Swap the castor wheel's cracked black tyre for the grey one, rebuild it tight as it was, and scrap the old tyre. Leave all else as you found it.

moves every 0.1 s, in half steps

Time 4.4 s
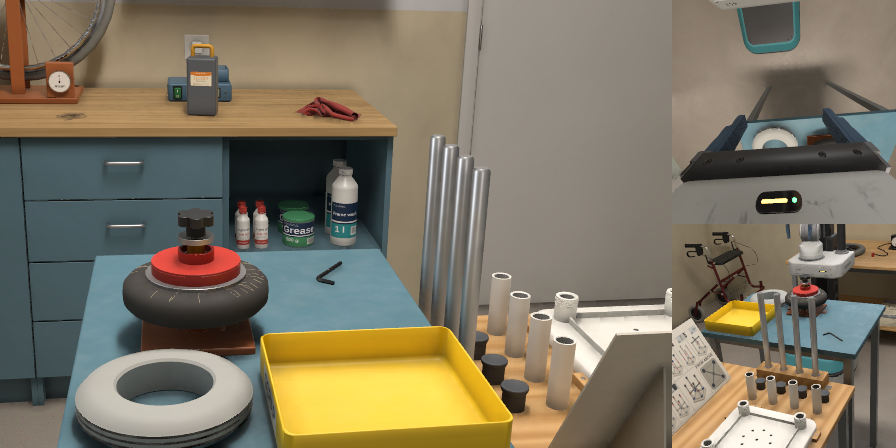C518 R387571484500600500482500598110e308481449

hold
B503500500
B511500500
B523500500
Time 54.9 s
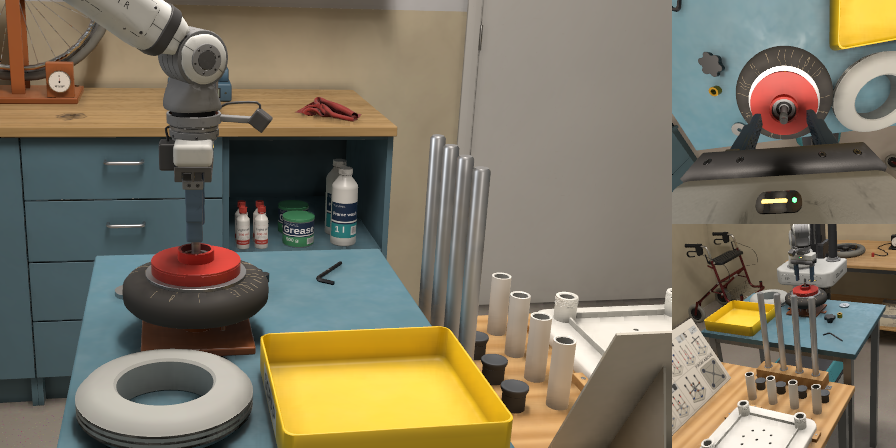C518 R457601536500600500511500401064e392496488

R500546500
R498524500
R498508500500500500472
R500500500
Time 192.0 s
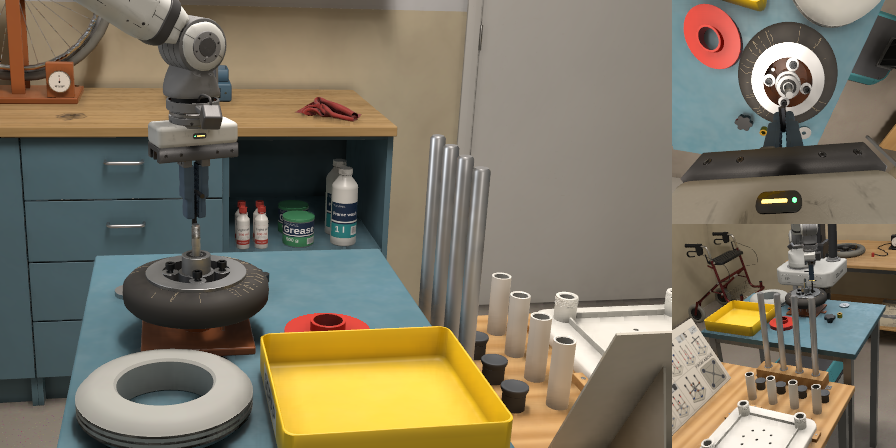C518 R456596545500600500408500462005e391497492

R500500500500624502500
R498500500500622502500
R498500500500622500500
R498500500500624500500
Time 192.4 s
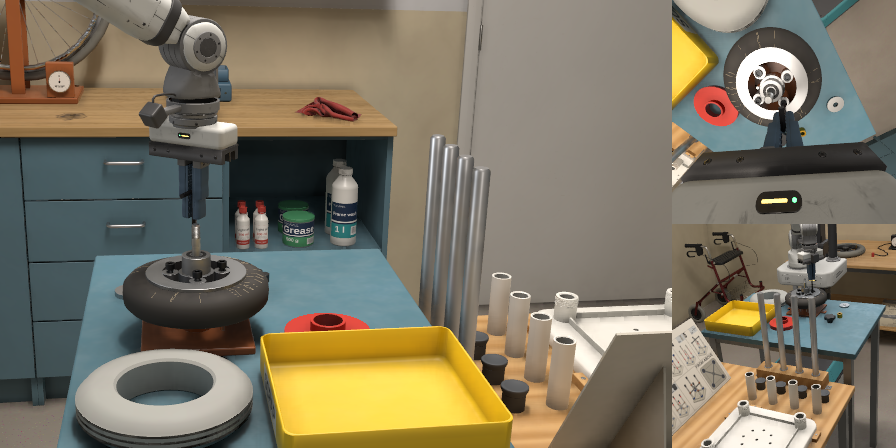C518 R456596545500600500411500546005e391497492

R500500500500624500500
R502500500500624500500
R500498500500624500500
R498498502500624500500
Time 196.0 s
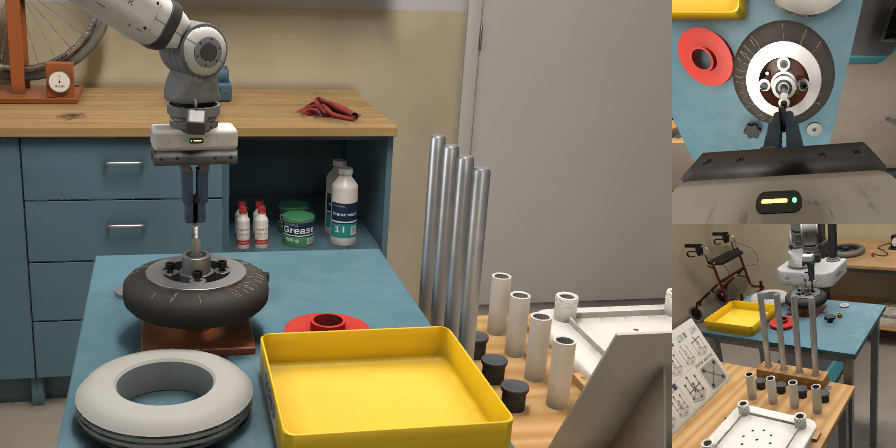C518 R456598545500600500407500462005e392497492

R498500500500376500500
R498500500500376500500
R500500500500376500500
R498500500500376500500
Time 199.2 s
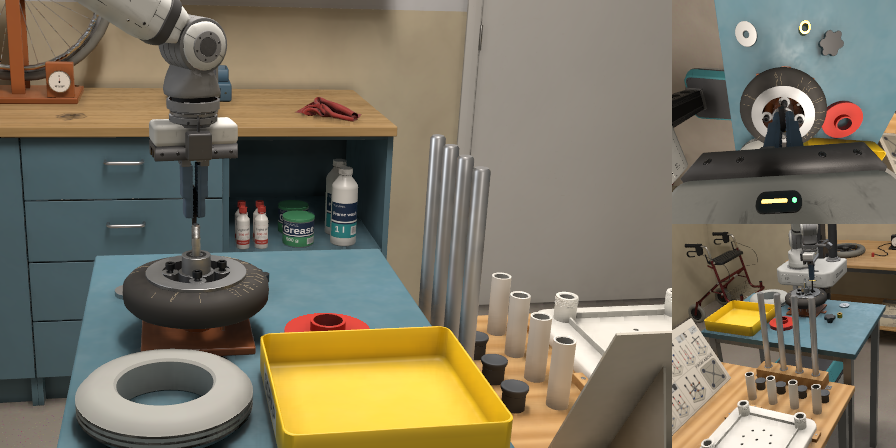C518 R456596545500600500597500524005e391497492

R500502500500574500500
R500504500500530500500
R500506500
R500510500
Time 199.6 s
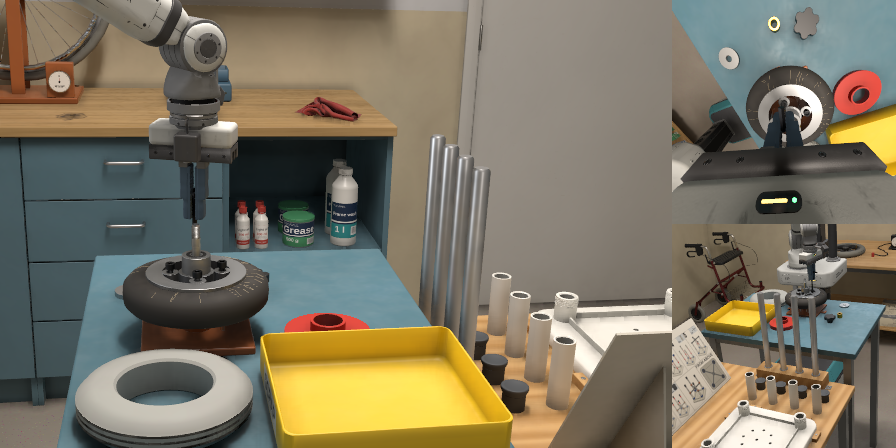C518 R456597545500600500600500490005e392497492

hold
hold
hold
R500502500500452500500
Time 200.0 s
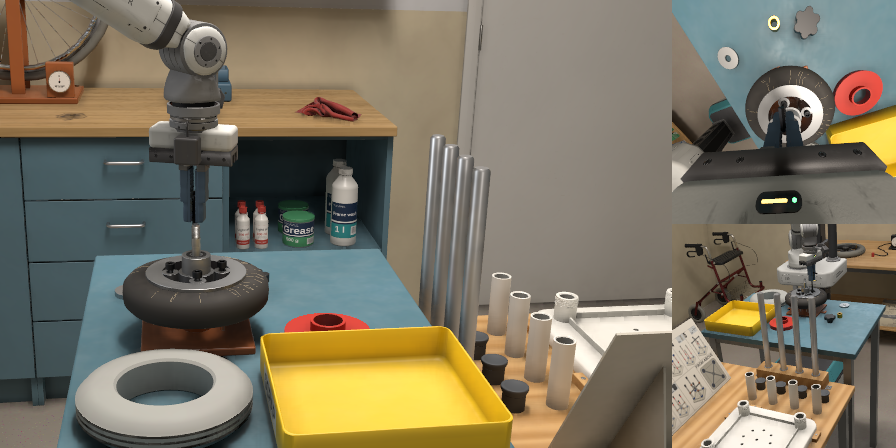C518 R456598545500600500600500493005e392497492

R498502500500404500500
R498500500500378500500
R500500500500376500500
R500500500500378500500
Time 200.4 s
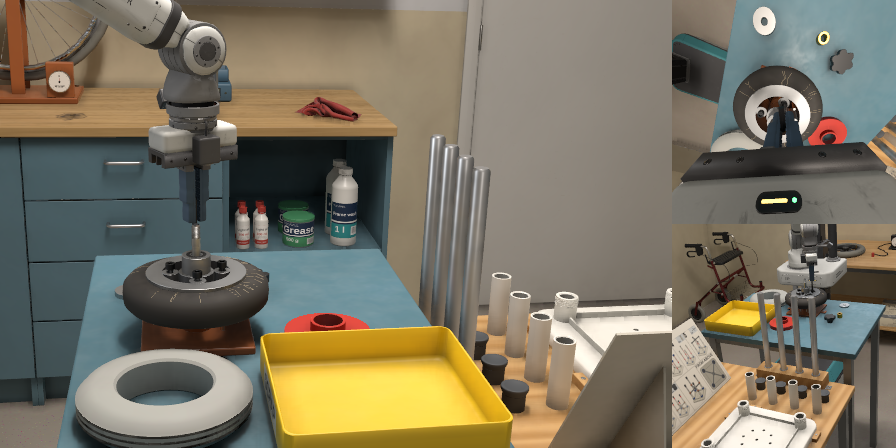C518 R456598545500600500571500570005e392497492

R500500500500378500500
R500500500500378500500
R500500500500378500500
R500500500500378500500
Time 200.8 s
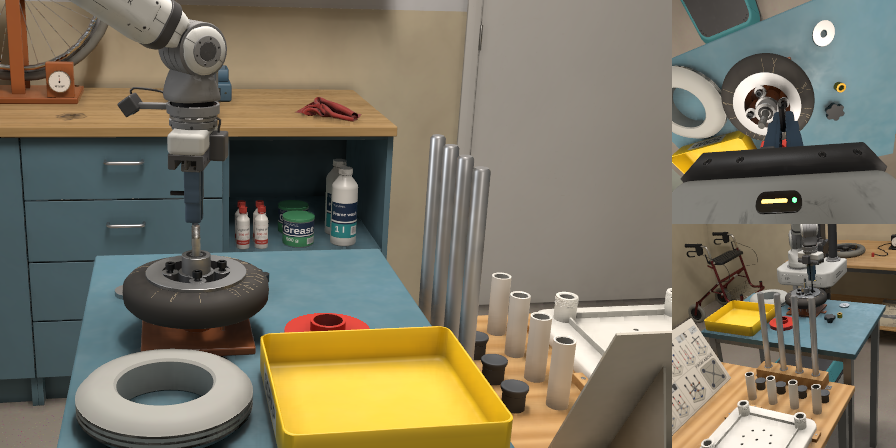C518 R456598545500600500493500600005e392497492

R500500500500378500500
R498500500500378500500
R498500500500378500500
R498500500500376500500
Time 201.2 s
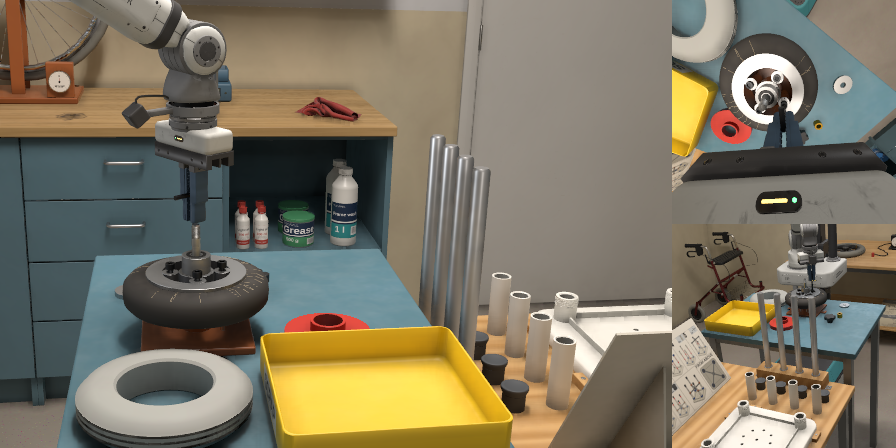C518 R456598545500600500419500559005e392497492

R500502500500376500500
R500502500500378500500
R500500500500378500500
R500500500500378500500
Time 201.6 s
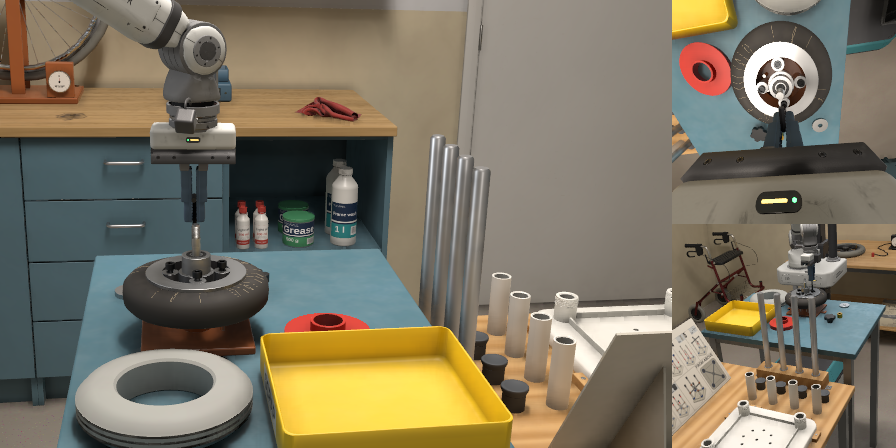C518 R456598545500600500403500476005e392497492

R500500500500378500500
R500500500500378500500
R500500500500378500500
R500502500500378500500
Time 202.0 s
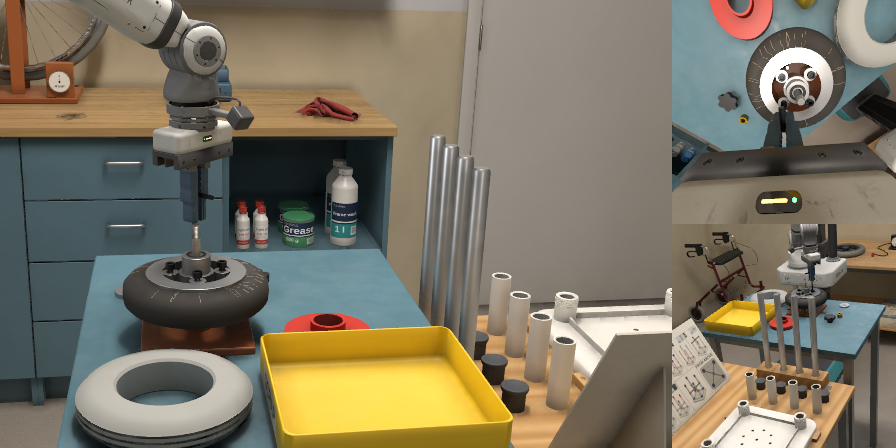C518 R456598545500600500456500410005e392497492

R500502500500386500500
R500502500500430500500
R500500500500478500500
R500488500
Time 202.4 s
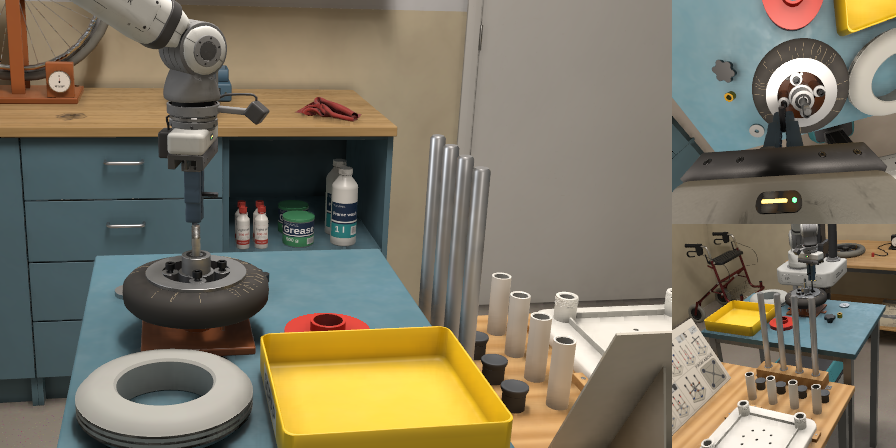C518 R456598545500600500495500400005e392497492

R500478502
R499478516500494500500
R501486534500484500500
R502496560500470500500
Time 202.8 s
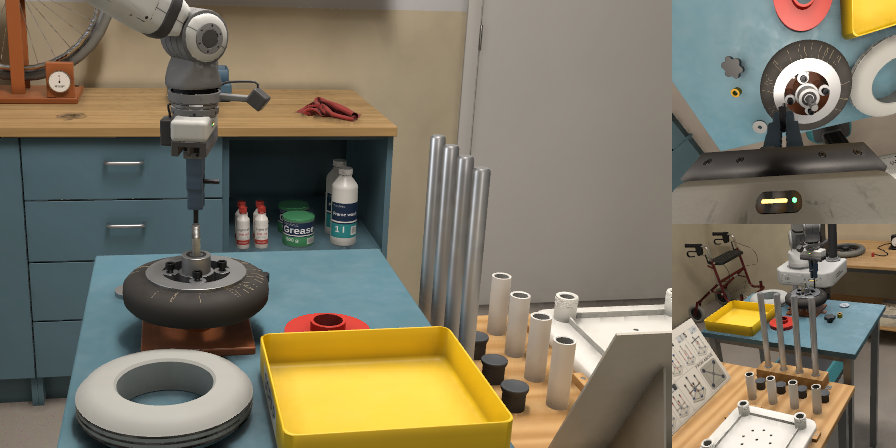C518 R456594550500600500502500400005e391498493

R504500582500458500500
R504512602500448500500
R504526610502444500500
R504546602502448500500
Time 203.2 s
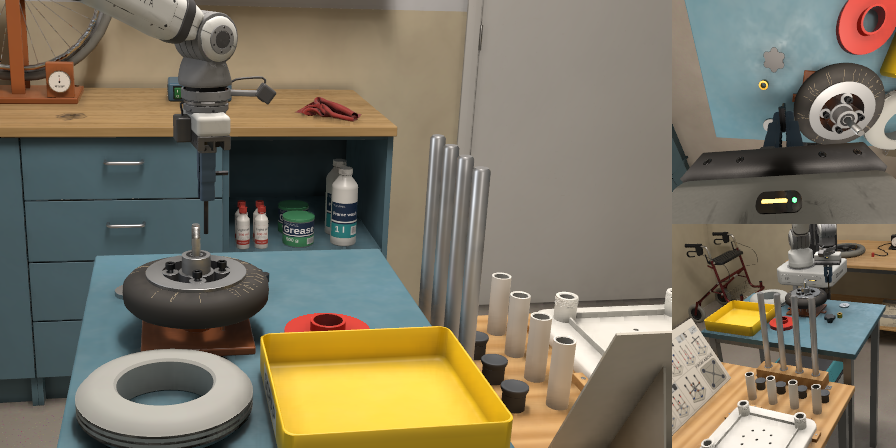C518 R457597570500600499538500408005e396506505

R504562584502456500500
R502576558502470500500
R502576532502482500500
R501560512
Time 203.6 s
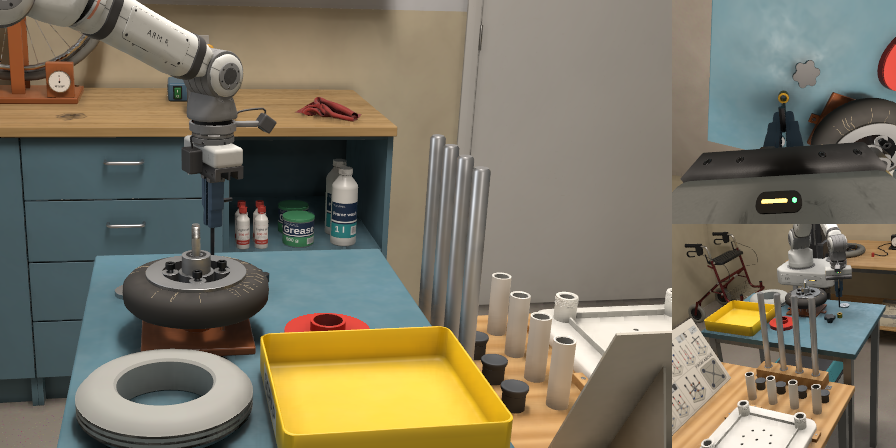C518 R457612581499600500556500417005e400518516

R500540502
R500520500
hold
hold
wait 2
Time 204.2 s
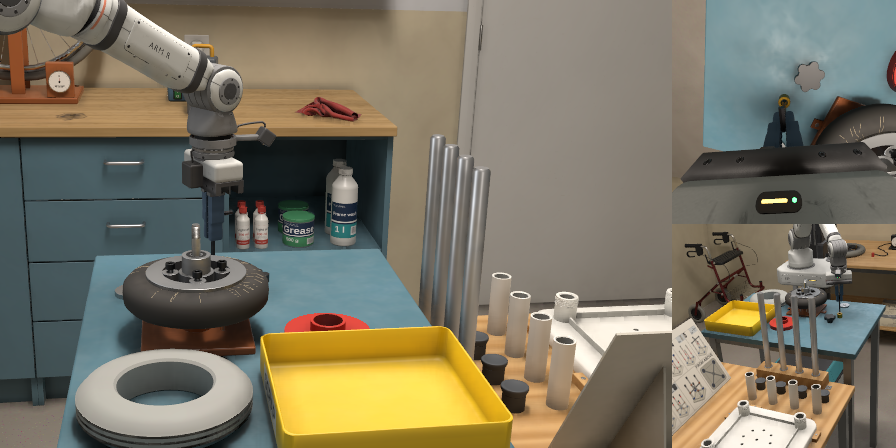C518 R457616581500600500556500417005e401520517

R498512498504500494500
R496522496507500487500
R492528495512500479500
R491528493518500473500
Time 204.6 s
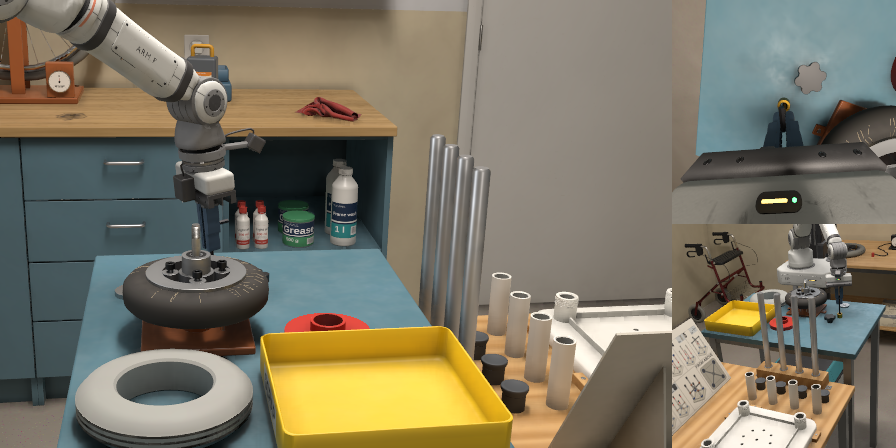C518 R456621580510599507556500417005e399517515

R489524493520500470500
R490518495518500475500
R494508498511500485500
R498506498
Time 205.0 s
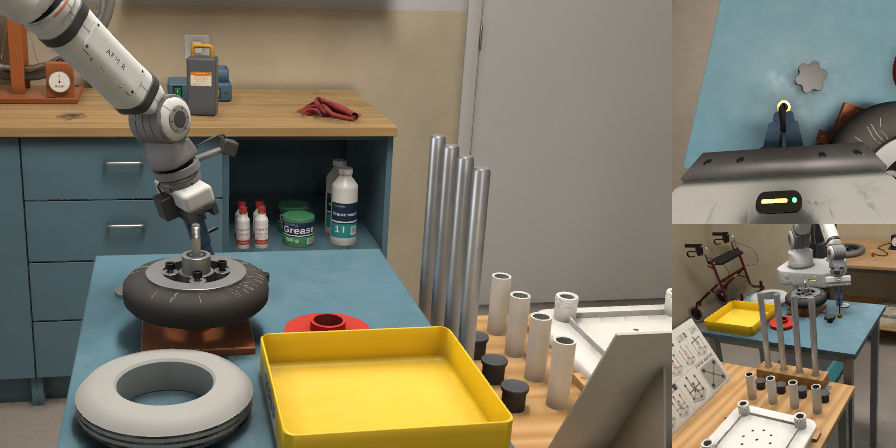C518 R455623579525595517556500417006e394510512

hold
hold
R500500500500500500500
hold
hold
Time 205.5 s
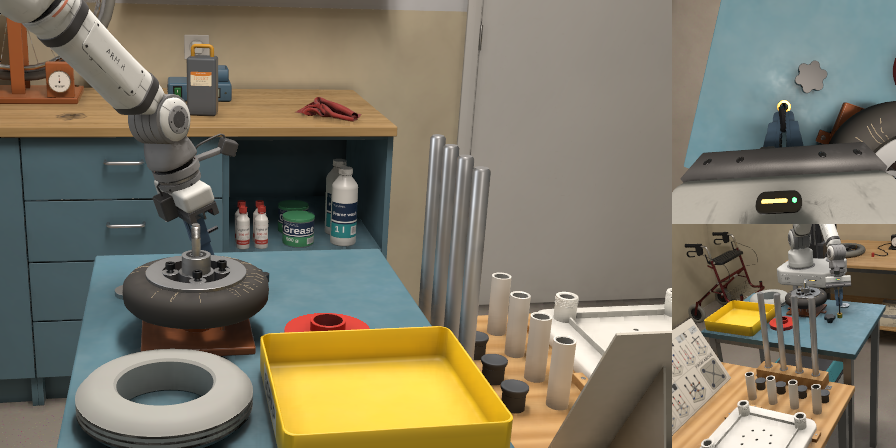C518 R455623579525595517556500417005e394510512

hold
R500500500500500500523
hold
hold
hold
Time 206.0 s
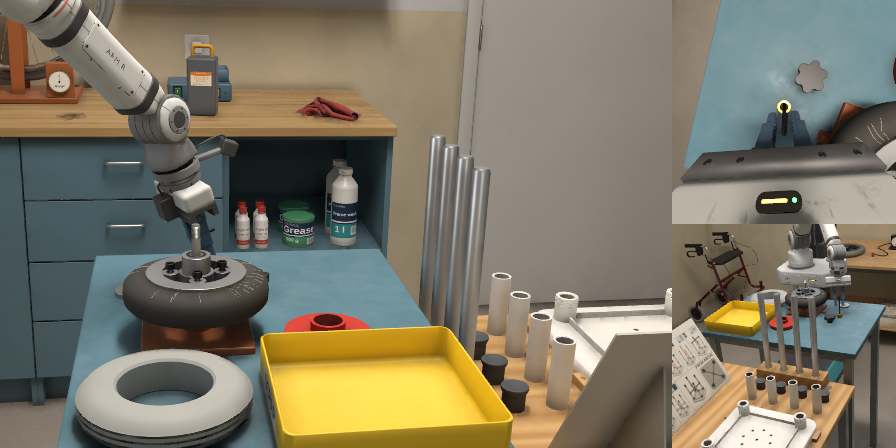C518 R455624579525595517556500417025e394510512

hold
hold
R500492500
R500472500498500500500
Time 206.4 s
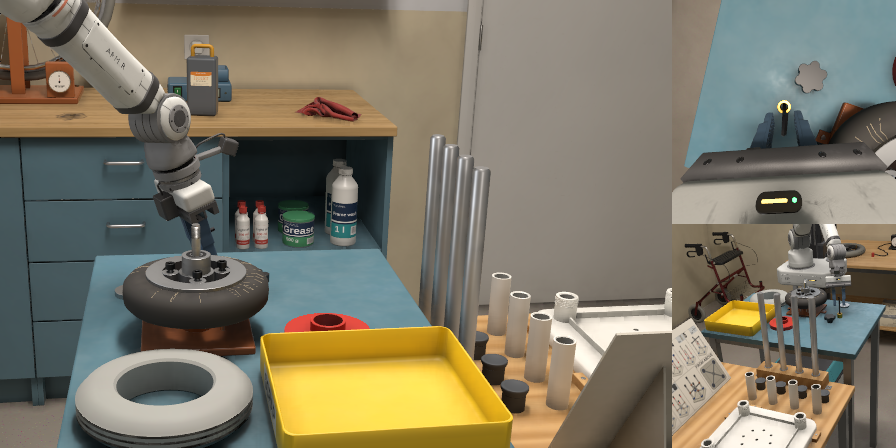C518 R455623579525595517556500417028e394510512

R500444500
R500414498
R499398490500508502528
R500400472496522506500
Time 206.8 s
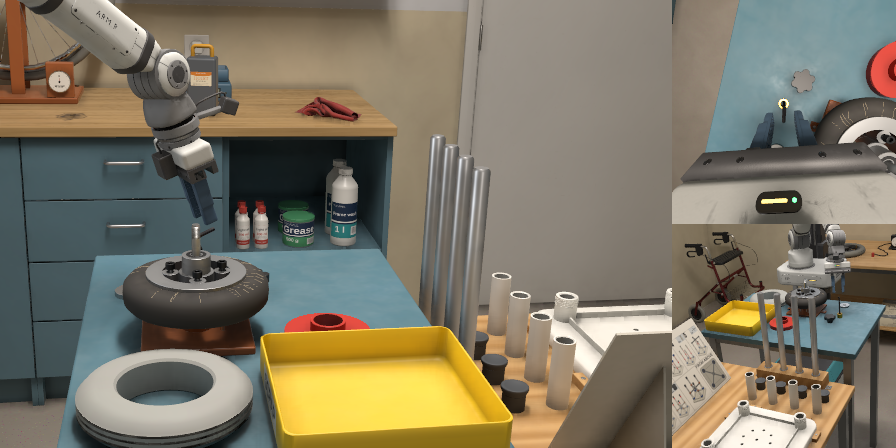C518 R455605578525596516553500415034e390504507

R502418448495544510500
R506438417493568517500
R506456393496586522500
R507472379498594526500
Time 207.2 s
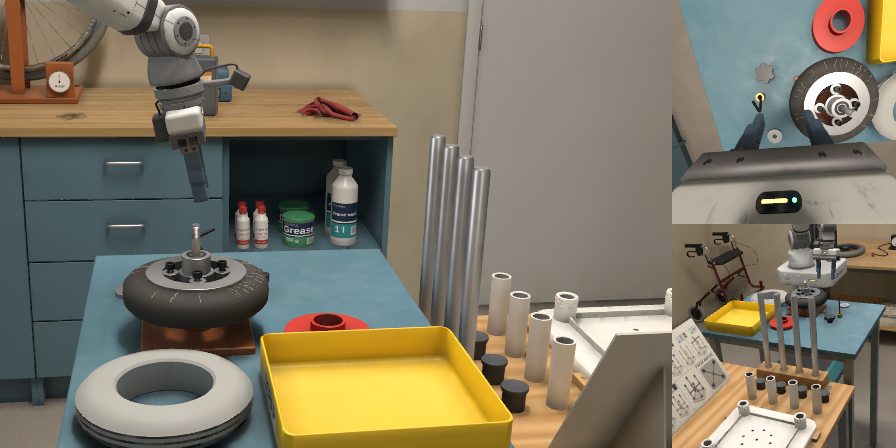C518 R456593560517599502505501400056e387498499

R509486379500594526500
R508496391504584522500
R505502411505568518500
R503506438503546512500
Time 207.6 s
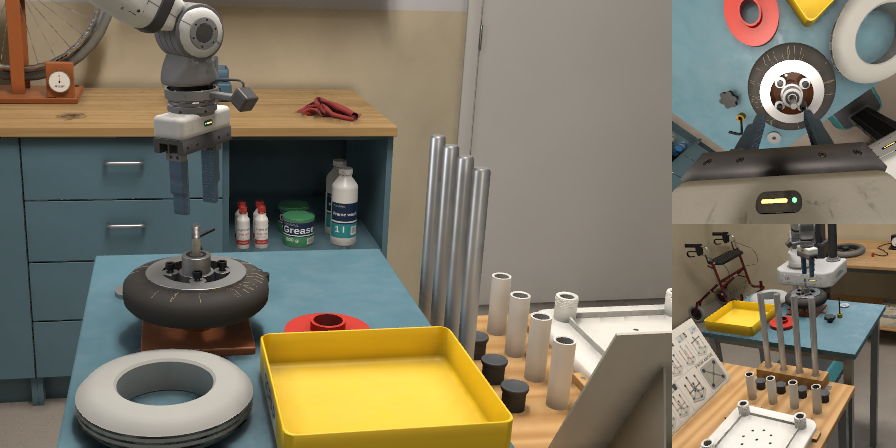C518 R457592539502600500452501413056e389495489

R501516464501526508500
R501532486500512502500
R500552496
R500570500500500500500
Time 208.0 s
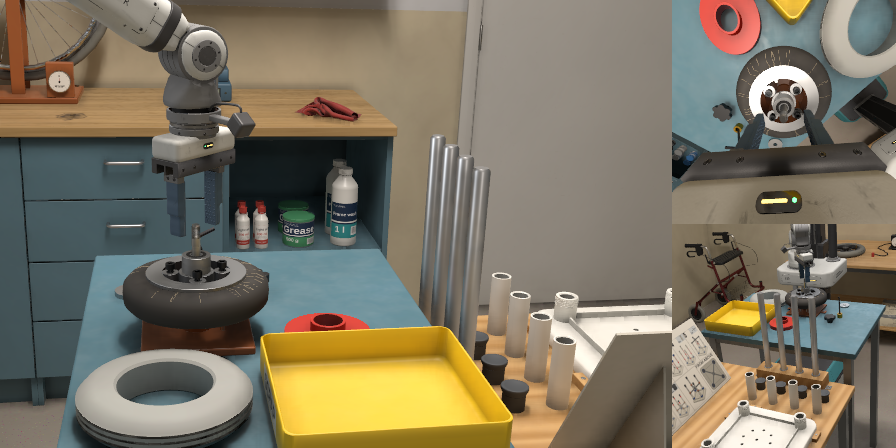C518 R457600536500600500444500417056e391495488

R500576500
R502562500
R500540500
R500518500
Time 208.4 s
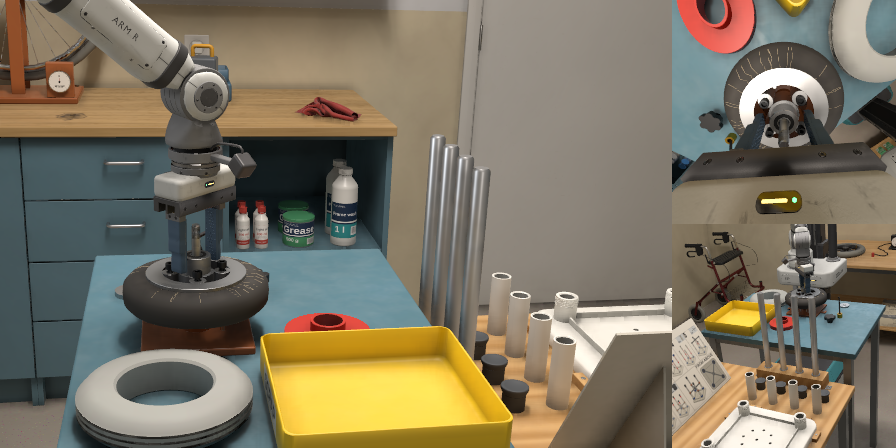C518 R457611536500600500445500417056e396499491

R500504500500500500470
R500498500
hold
hold
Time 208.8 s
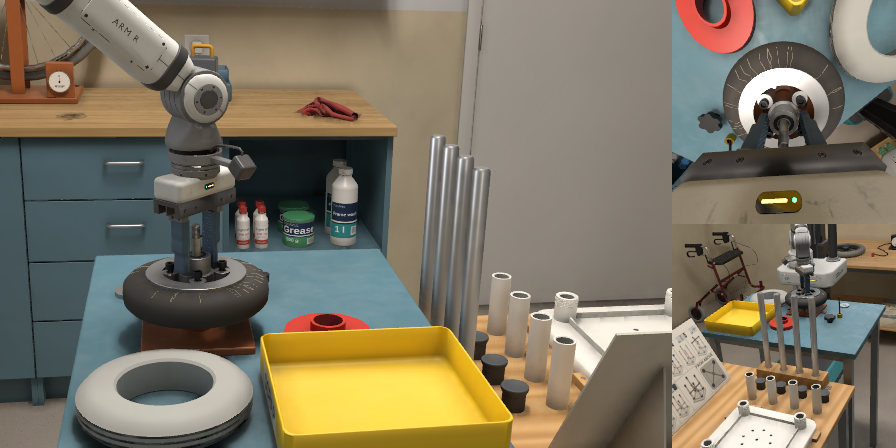C518 R457611536500600500445500417040e396499491

hold
hold
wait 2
R500476500
R500448500
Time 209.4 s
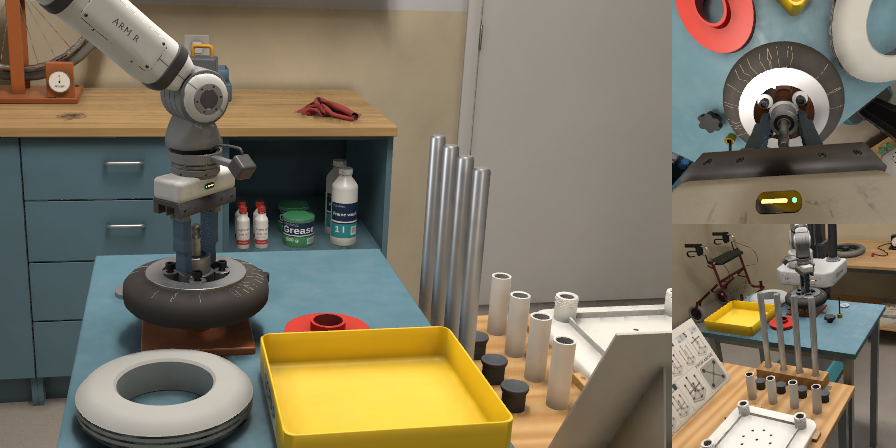C518 R457611536500600500445499417038e396499491

R500412500
R498390500
R500392500
R498414500
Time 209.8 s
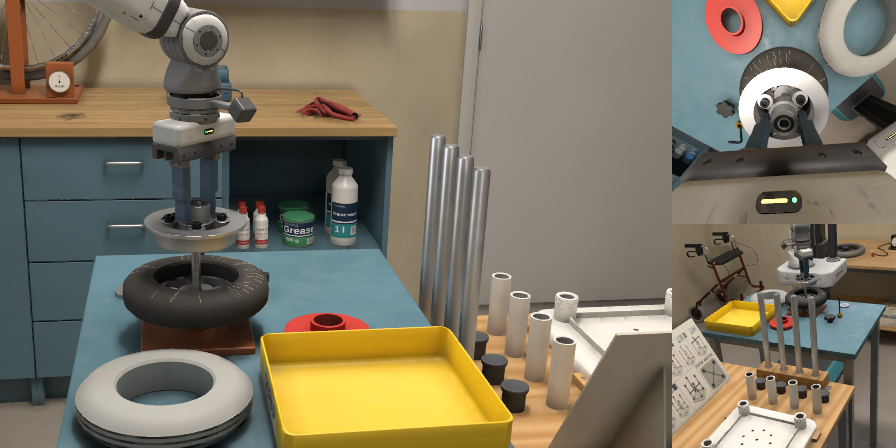C518 R457591536500600500445500417038e389494486

R495446508
R490470523
R476486552
R462494581
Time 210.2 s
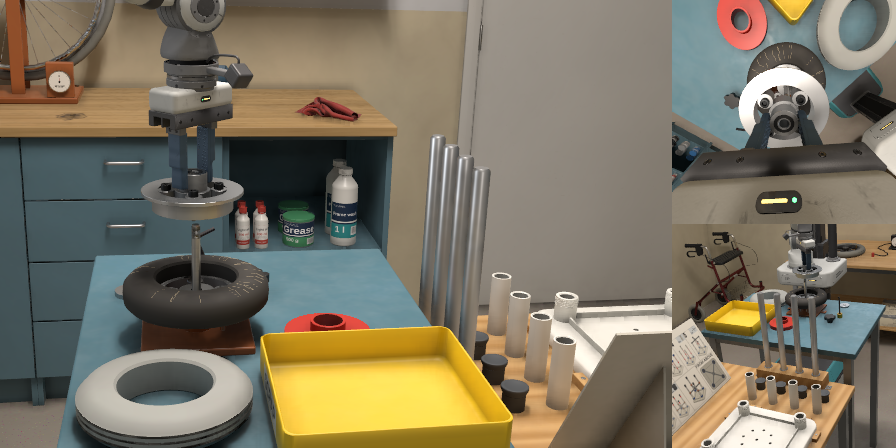C518 R455583541500600500445500417038e387493487

R452498604
R446500614
R445502618
R445506618
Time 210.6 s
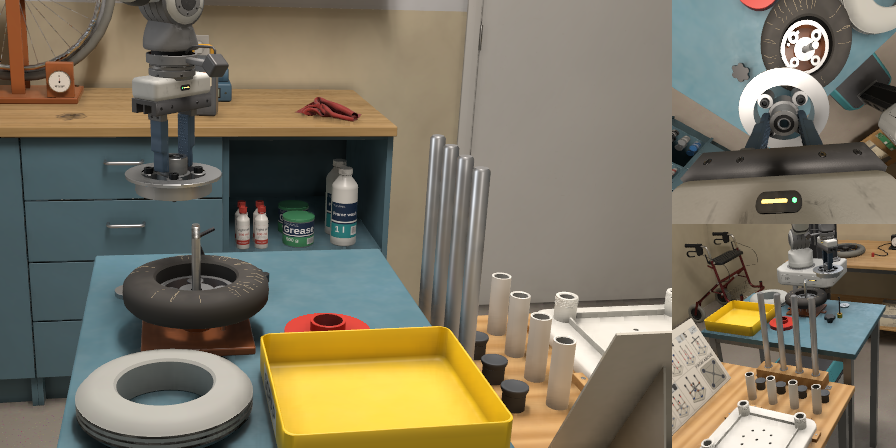C518 R445584564500600499445499417038e386497498

R446520614
R448540608
R455566596
R464588581
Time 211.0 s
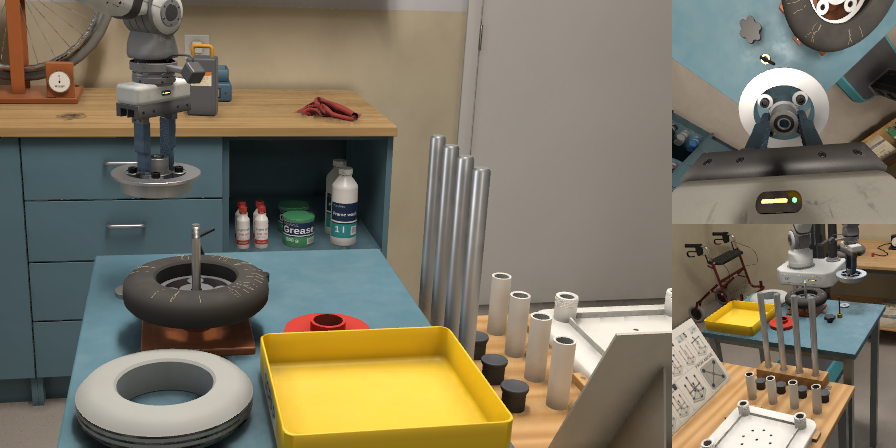C518 R434592586500600499445499417038e385506512

R474608560
R481616542
R488612523
R495600510
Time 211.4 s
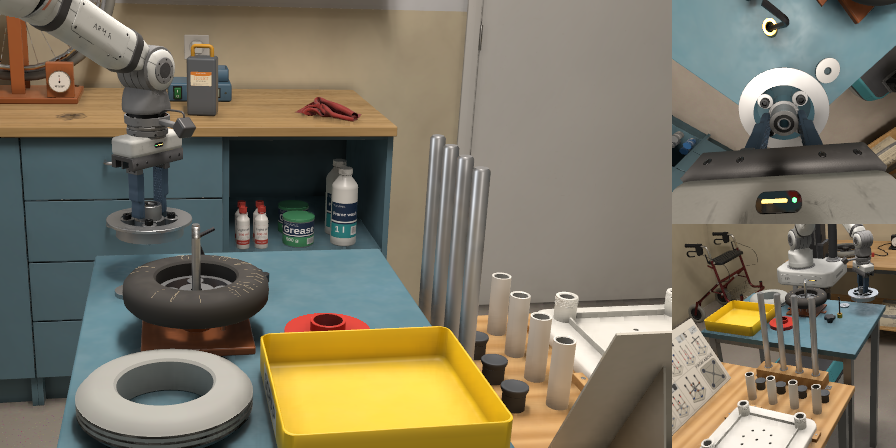C518 R430615596500600499445499417038e387517524

R500574502
R500546500
R500524500
R500518498
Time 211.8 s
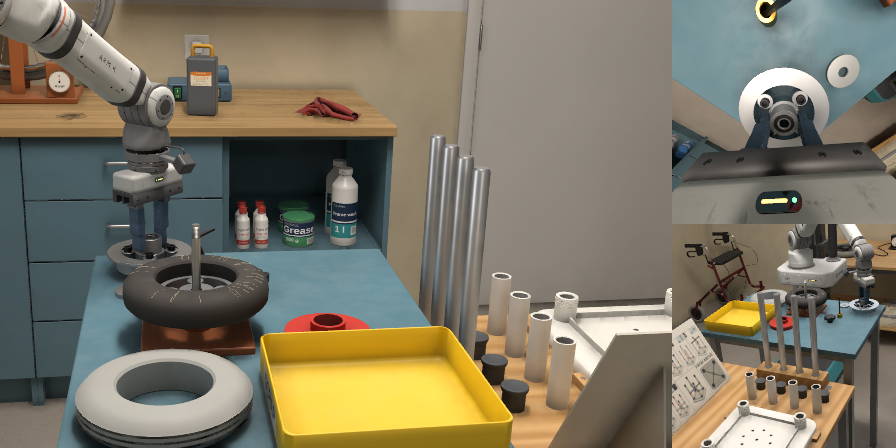C518 R429627597500600500445500417038e389522527

hold
R500502498
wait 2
R500502500500500500518
hold
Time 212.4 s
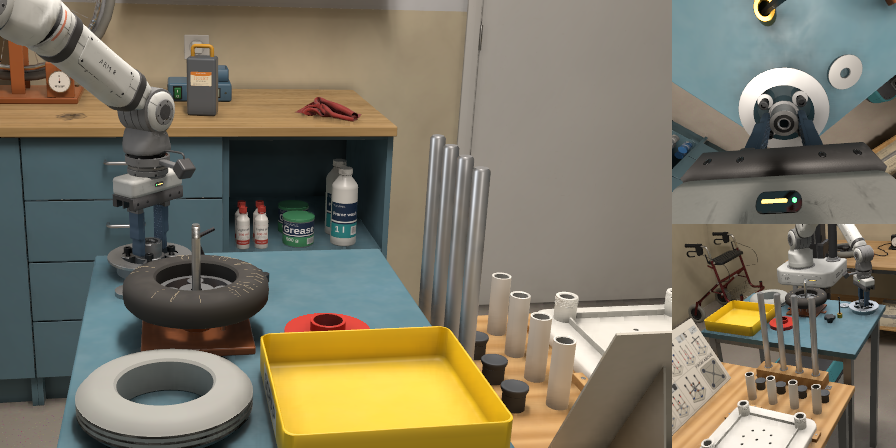C518 R430628597500600500445500417038e390522527

hold
hold
hold
hold
R500488500
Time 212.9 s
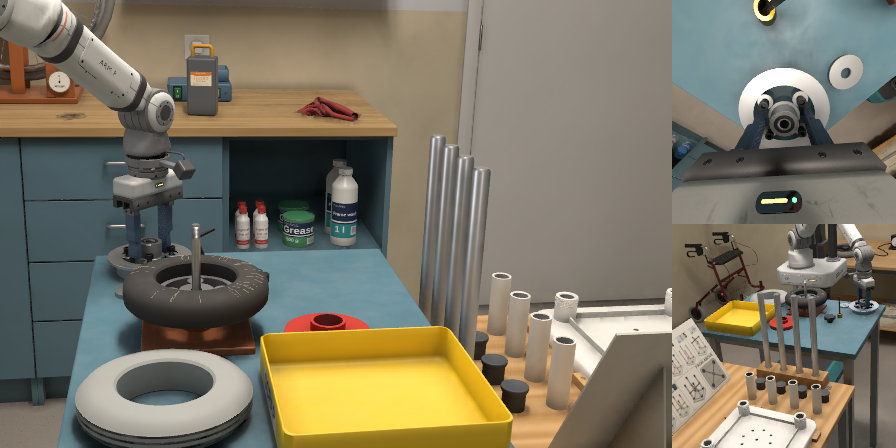C518 R430628597500600500445500417056e390522528

R500466500
R501444492
R504434478
R510436449500500500503
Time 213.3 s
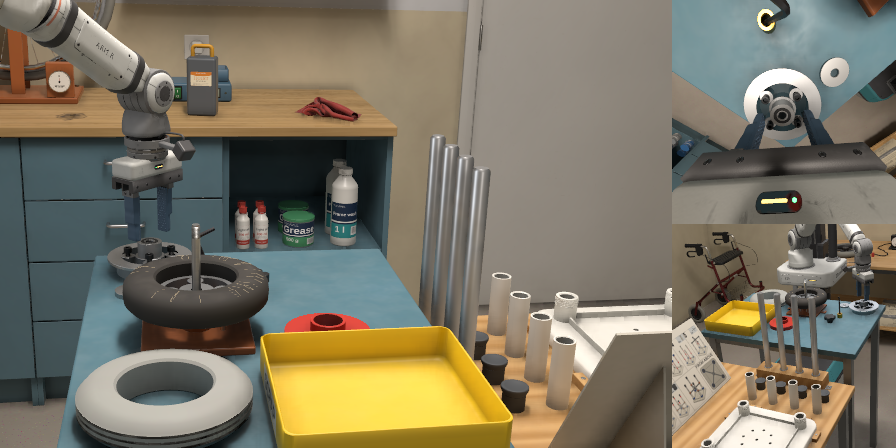C518 R430619595500600500445500417056e388517524

R518446418
R524458394
R527470382
R527480380
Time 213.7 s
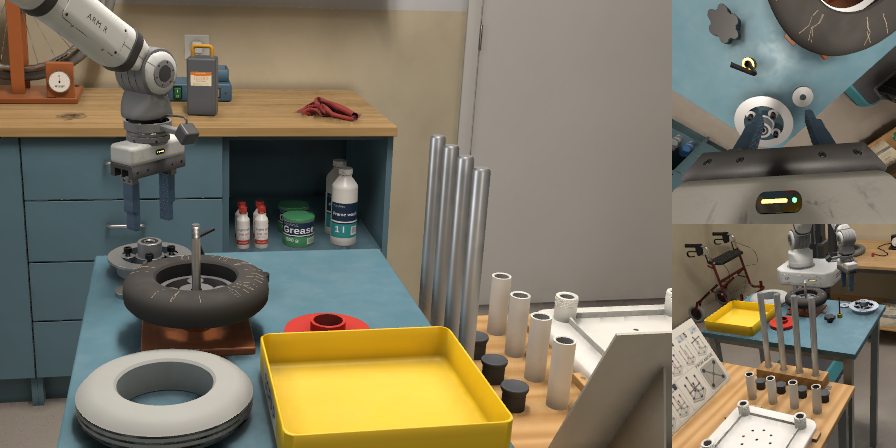C518 R434610575500600500445500417059e387505510

R527486378
R527490378
R527494378498502500500
R527498378
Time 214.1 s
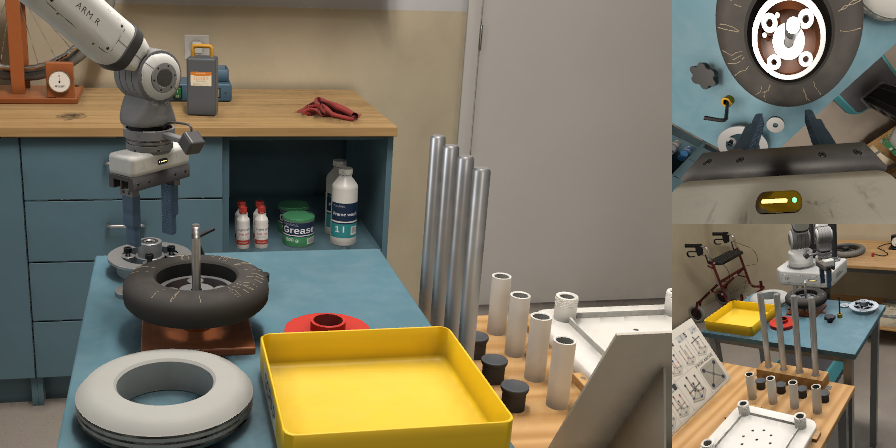C518 R440608550500600500444500417059e386496495

R527500378
R526500386
R523502400
R517504427
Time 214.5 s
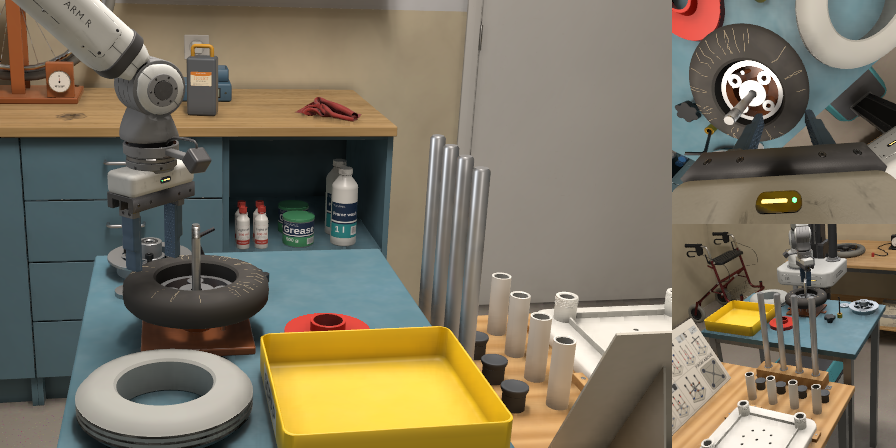C518 R445608527499600500444500417059e386492484

R511508455
R505518480
R501538492
R500548498
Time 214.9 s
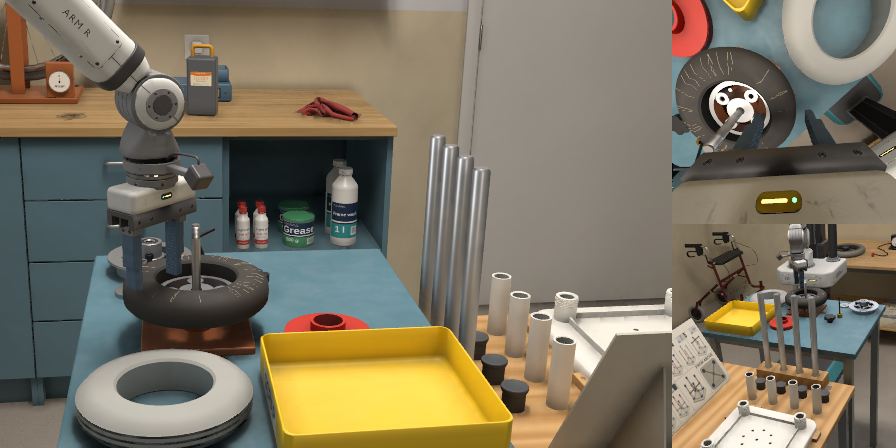C518 R446612520499600500444499417059e388492482

R502544500
R500528502
R500512500
R500504500502500498473
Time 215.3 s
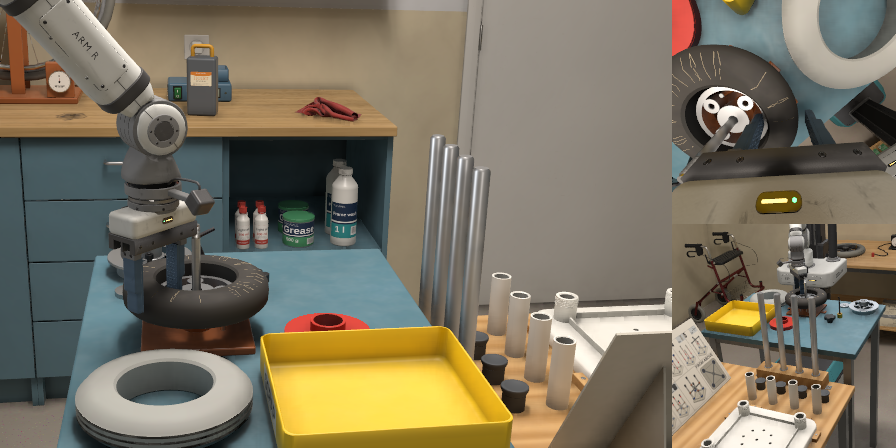C518 R446618520499600499444499417059e391494484

R500500500
R498498500500502500500
hold
R500500500
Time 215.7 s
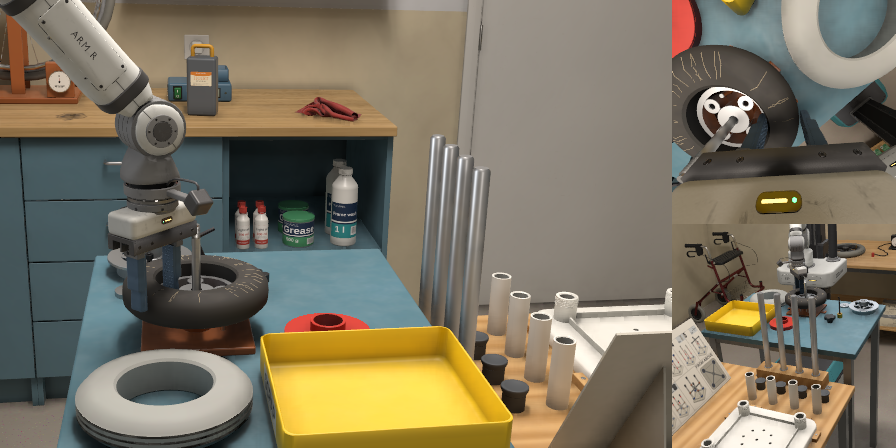C518 R446618520500600500443500418046e391494484

hold
hold
hold
R500476500
R500446500
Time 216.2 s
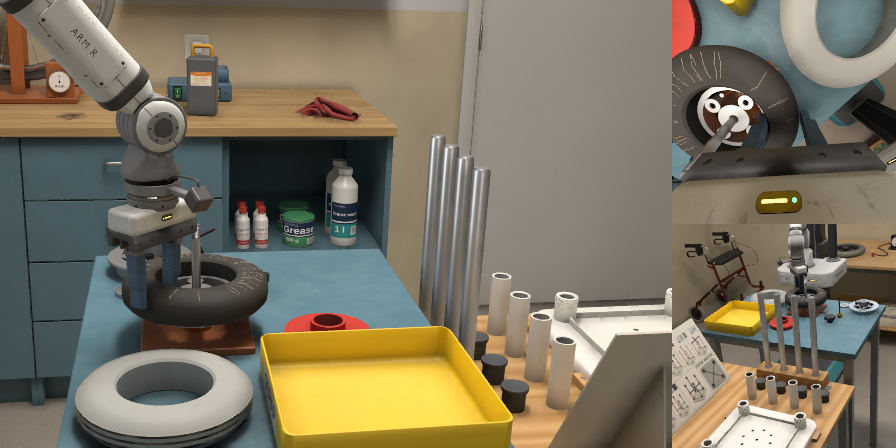C518 R446616520499600499443499418046e390494484

R500408502
R500380500
R500378500
R500392500
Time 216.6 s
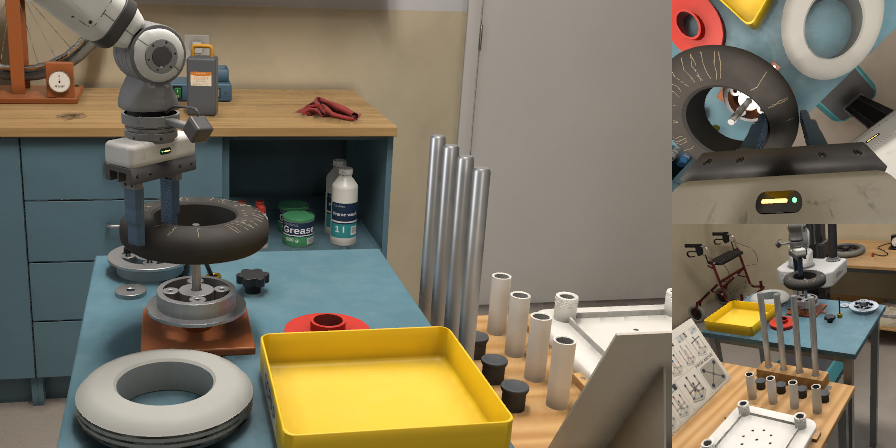C518 R446594520499600499443499418046e381488478

R502424500
R508452495
R525478480
R547488462
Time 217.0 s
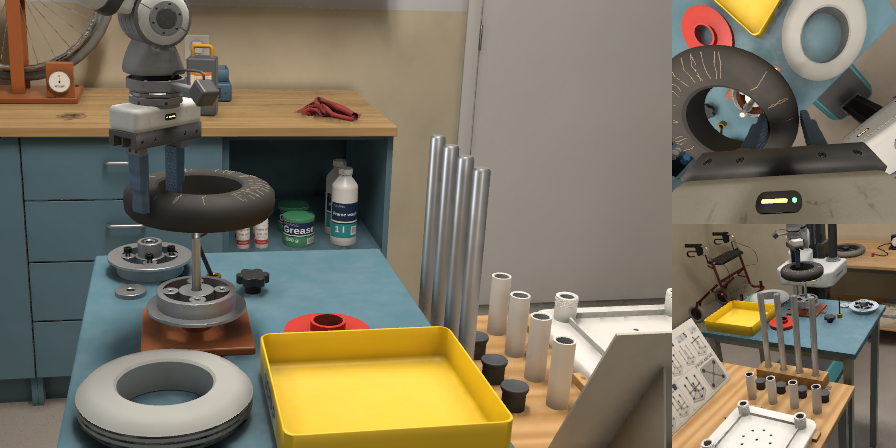C518 R450585518499600499443499418046e378486475

R574494442
R593498427
R602502418
R602504416
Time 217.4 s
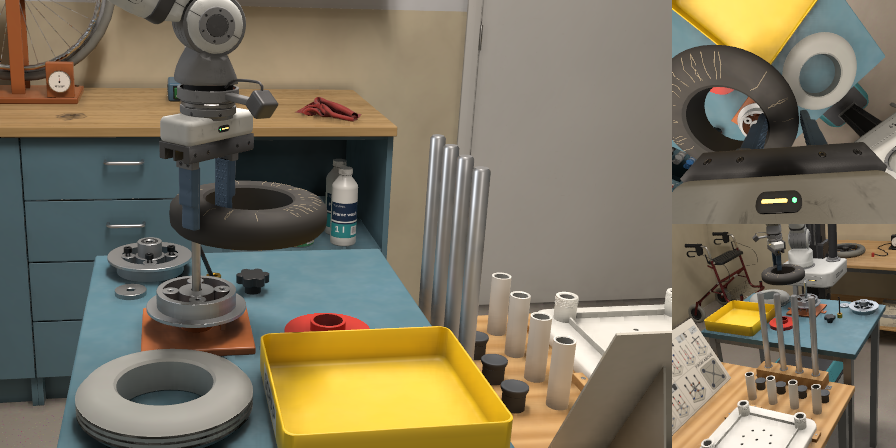C518 R468586503499600499443499418046e387490473

R602510416
R602516418
R602526418
R600534420
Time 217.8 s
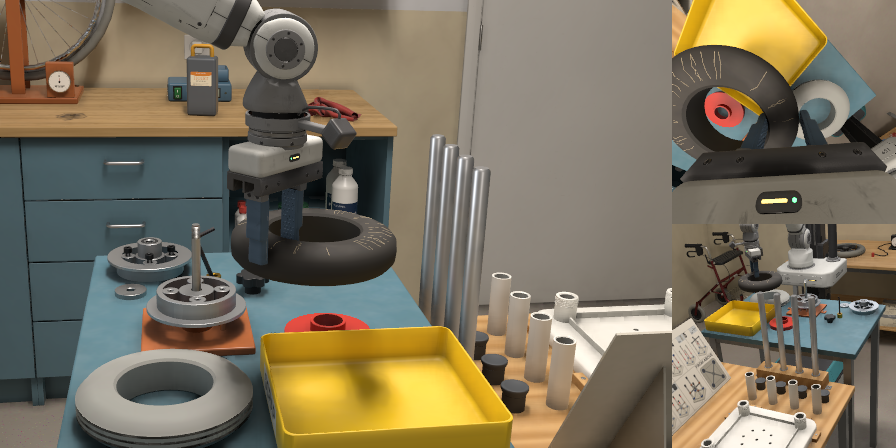C518 R489590486499600499443499418046e403497469

R595550425
R587566431
R570590445
R549606460
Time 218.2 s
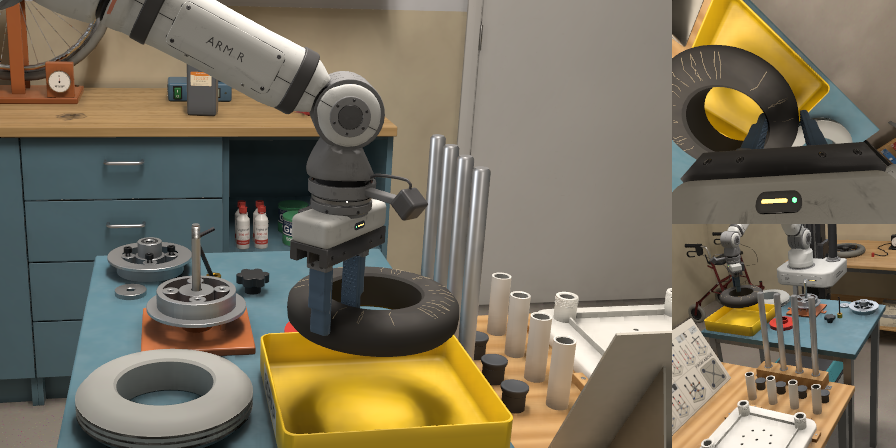C518 R506606472499600499443499418046e419510464

R527612480
R510602495
R500576502
R498548504502500498500
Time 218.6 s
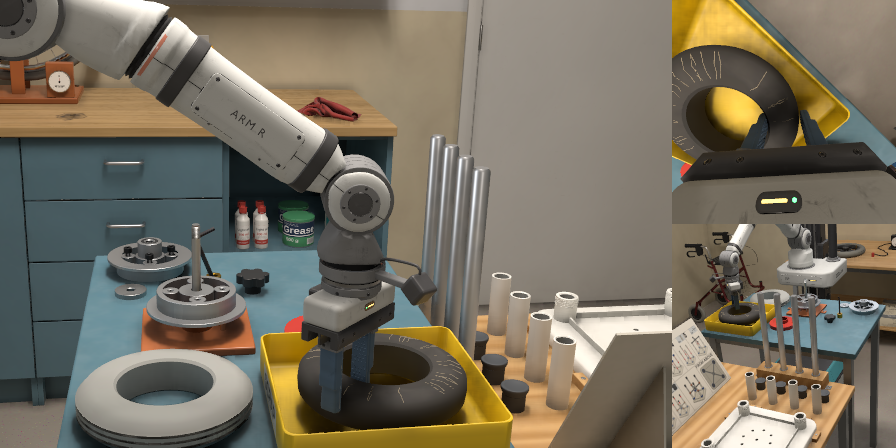C518 R508625471499600499443499418046e428519464

R498528502
R500518502
R500508500
R498502500
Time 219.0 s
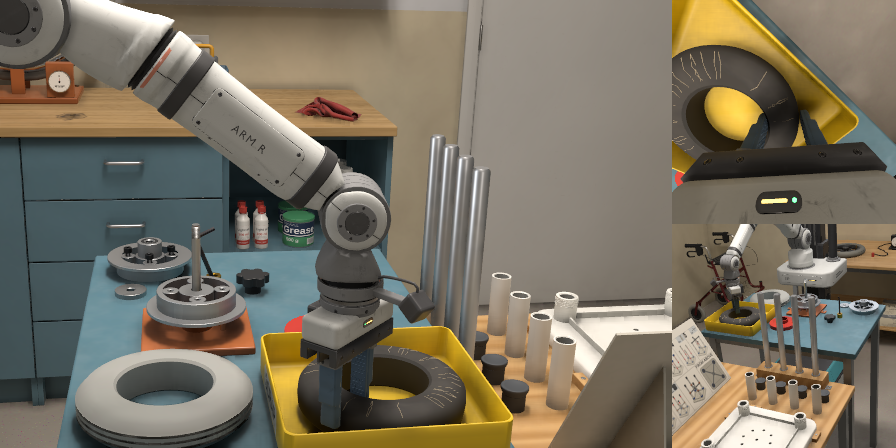C518 R508629471500600500443500418046e429521464

hold
hold
R500502500500500500510
R500502500500500500509
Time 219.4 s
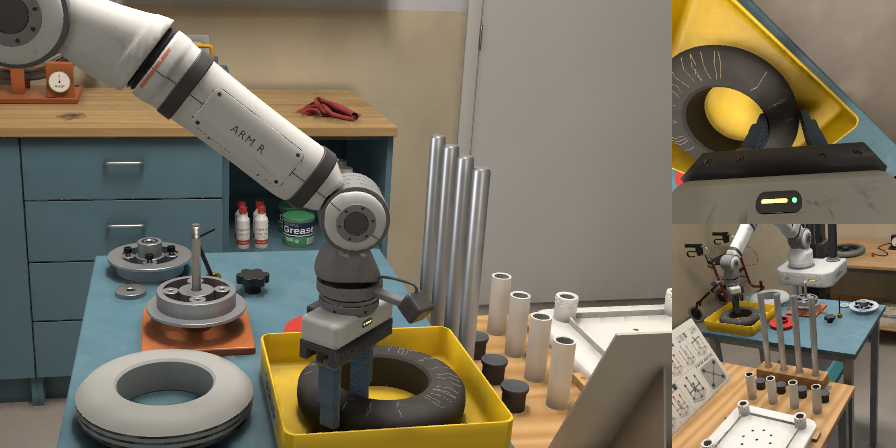C518 R508629471500600500443500418051e429521464

hold
hold
R498496500
R498478500
R498458500
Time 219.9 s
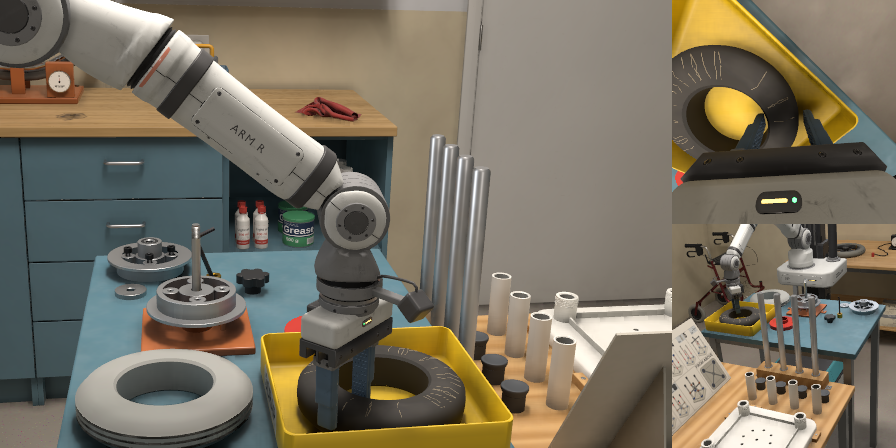C518 R508628471500600500443500418055e429520464

R494456504
R483468511500500500503
R458482527
R431488543
